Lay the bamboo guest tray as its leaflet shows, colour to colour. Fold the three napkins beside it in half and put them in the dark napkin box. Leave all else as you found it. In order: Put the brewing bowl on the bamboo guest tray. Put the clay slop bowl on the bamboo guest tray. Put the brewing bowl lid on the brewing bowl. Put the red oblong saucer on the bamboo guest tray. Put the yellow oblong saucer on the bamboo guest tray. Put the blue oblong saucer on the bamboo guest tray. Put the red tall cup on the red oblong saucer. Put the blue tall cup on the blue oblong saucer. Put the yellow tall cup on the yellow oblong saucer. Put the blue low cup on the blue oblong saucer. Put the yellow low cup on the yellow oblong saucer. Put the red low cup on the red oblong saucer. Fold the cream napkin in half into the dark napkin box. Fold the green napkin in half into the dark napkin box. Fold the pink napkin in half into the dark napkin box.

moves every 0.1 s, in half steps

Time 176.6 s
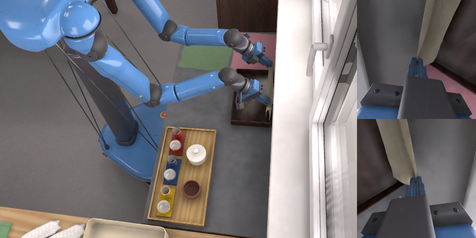C558 R547839472570571489570429488002e427811474 L555839521570571488430571511002e443810562

R492508500 L492508502
R488514503500500504500 L486516503500500502500
R482522503500500506500 L482522503500500506500
R476528503500500506500 L478526503502500508500
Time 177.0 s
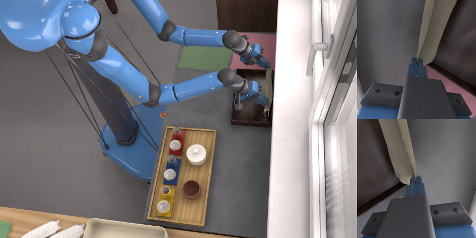C558 R544842472568573489572431488002e425812474 L552842522568572488429569511002e441811563

R472528504500500506500 L474528503502500508500
R472526504500500508500 L470528504500500508500
R470528504501500510500 L468528506500500508500
R468528504503502510500 L468528506503500510500
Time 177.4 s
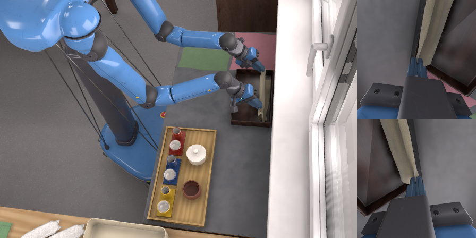C558 R538849473563577490576436488002e422813474 L546849523564576489424564512002e437813564

R468528506503502510500 L470528504503500510500
R470528506501500510500 L470528504500500508500
R470528504501500510500 L468528506501500510500
R468528504502500508500 L468526506503500510500
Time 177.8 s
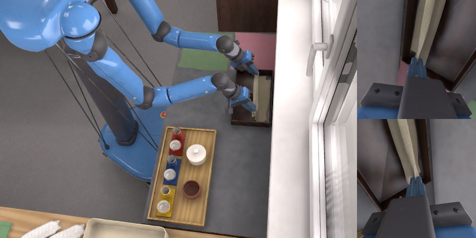C558 R531855474557581490580442487002e418814474 L539855524558581490420558513002e434814565

R468528506502500508500 L470526504503500510500
R470526504501500510500 L470528504501500510500
R472524504501500510500 L472526504500500508500
R476524503500500508500 L476522503502500506500
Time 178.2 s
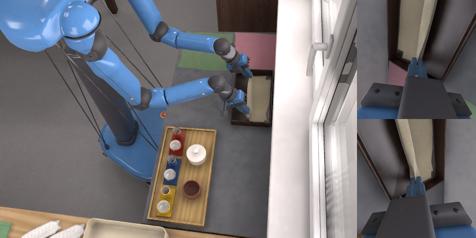C558 R524861476552585491584447486002e415815474 L533861525552585491416553513002e431815567

R482520503500500506500 L482518503502500506500
R484516503500500506500 L484518503500500508500
R484516503502500506500 L486518503500500506500
R488514503502500506500 L488514503500500504500
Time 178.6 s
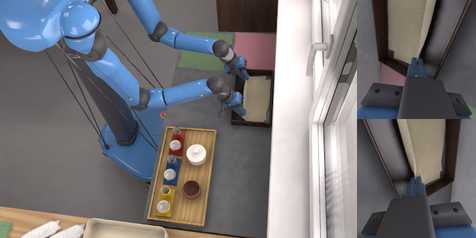C558 R521865476548587492586451485002e413816473 L529865526548587492414549514002e430815567

R492510500 L490508503500500504500
L496504502
hold
L500500500
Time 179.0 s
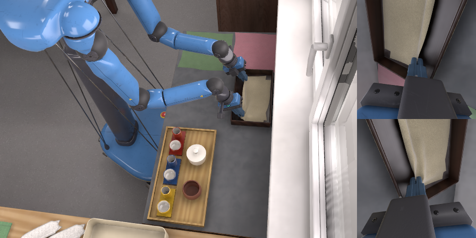C558 R520867476547588493587453485002e413816473 L528867526546588492413547514002e430815567

hold
R500500500500500500512 L500500500500500500512
hold
hold
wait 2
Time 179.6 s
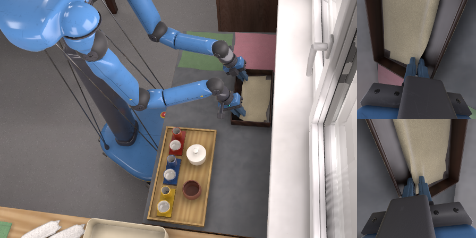C558 R520867476547588493587453485014e413816473 L528867526546588492413547514014e430815567

hold
hold
hold
R498494500 L498494500
R496488500 L496488500
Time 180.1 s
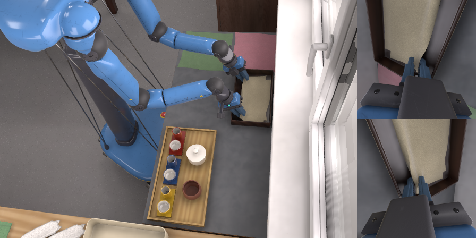C558 R519866476547588493587453485014e413816473 L528866526546588492413547514014e430815567

R494484500 L494484500
R492482502 L492480500
R492480502 L492480500
R494478500 L494478500
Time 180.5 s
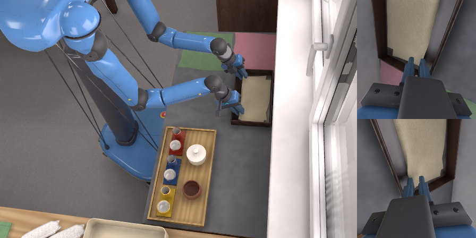C558 R518862477547588493587453485014e411816473 L526862526546588492413547514014e428816568

R494474500 L496474500
R496472500500500500503 L496472500500500500503
R496478500 L496478500
R498486500 L496486502
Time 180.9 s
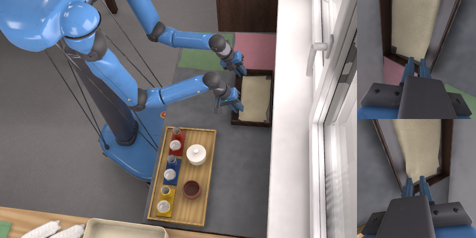C558 R517857477547588493587453485017e411816473 L525857526547588492413547514017e428816568

R498494500
hold
hold
hold
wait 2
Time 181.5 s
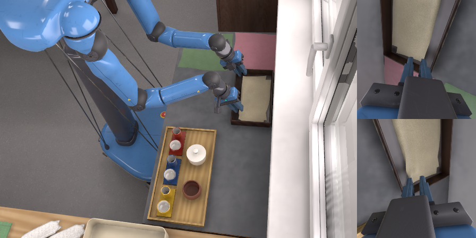C558 R517856477547588493587453485017e411816473 L525856526547588492413547514017e428816568

R506500500500500502497 L506500496500500502497
R514502499500500502495 L514504493500500502495
R524508499500500504500 L526508491500500504500
R534512498500500508500 L535510486500500506500
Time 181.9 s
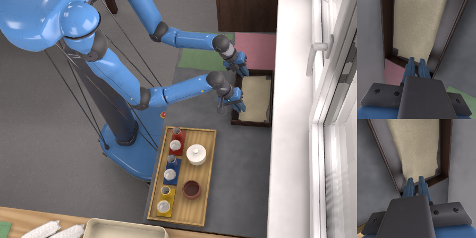C558 R521858477544589493588455485012e415815474 L529858524544589492412545514012e432815566

R546514497501500510496 L545512481502500508497
R552518497503500510500 L551516479503500510500
R552516497503500510500 L553516477501500510500
R548514495500500508497 L551514479501500510497
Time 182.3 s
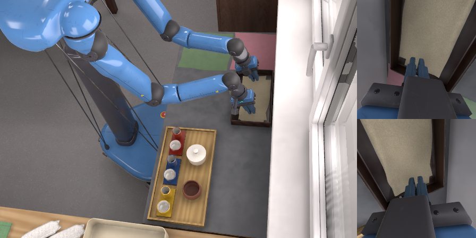C558 R532862476537593494591462485001e429810474 L541861520537593494409538515001e445809560

R536514498500500506500 L541512484500500508500
R524512499500500506500 L529510486500500504500
R514510499 L518510491500500502500
R508508500 L510510495
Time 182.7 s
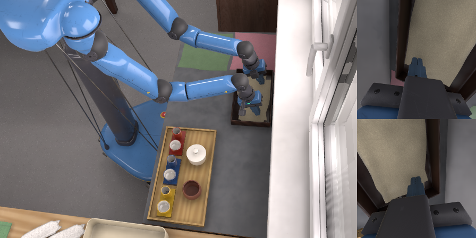C558 R537865475534594494593466485000e437806474 L547864517534594494407535515000e455803556

R504510500 L506510500
R504510500 L504510500500500500500
R502512500 L502512500
R502512500 L502512500
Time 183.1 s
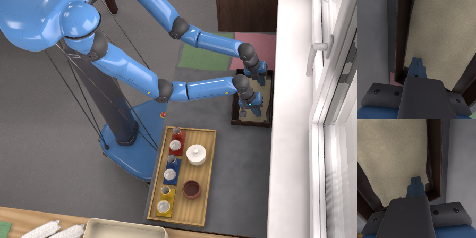C558 R538867475534594494593466485000e438806474 L547867517534594494407534515000e456802555

R502510500 L502510500
R502508500 L502508500
L500506500
hold
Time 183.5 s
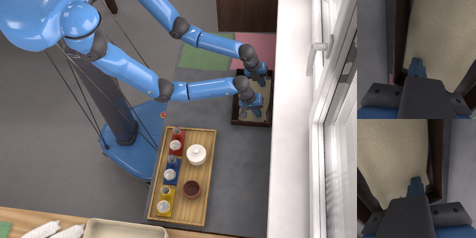C558 R538869475534594494593465485000e439805474 L548868517534594494407535515000e457801555

hold
R500502502502498500500 L498502502500498500500
R500502504502496500500 L498502504
R502502504500496502500 L496502506500496500500
